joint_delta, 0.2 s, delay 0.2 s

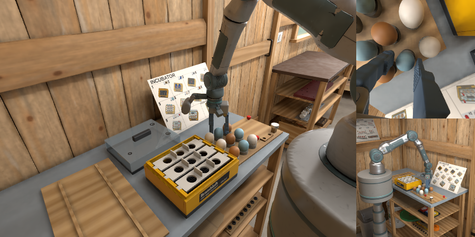R joints -2 60 97 -1 23 34, 588 16 892, 0 0 -100, 52 85 0, 49. Torso joints 375. Base. Camera -115 449 1420, 82 -30 -49, -37 -93 -5

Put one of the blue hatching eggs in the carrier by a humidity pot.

R502515496500488499500 B500500500
